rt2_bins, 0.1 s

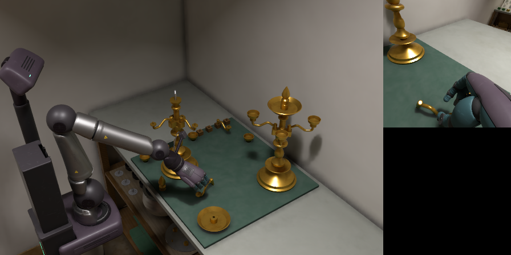R 451 -184 95, 43 22 -88, 37 -93 -5, 11, tips 15 28 124, 15 65 126, 6 43 74, -10 41 65, -21 39 59. Base. Camera -218 -1239 1258, 42 69 -59, 85 -53 -3

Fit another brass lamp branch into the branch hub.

0 130 128 125 128 128 128 226 128 128 128 128 128 128 128 128 128 128 128 128 128 128 128 128 128 128
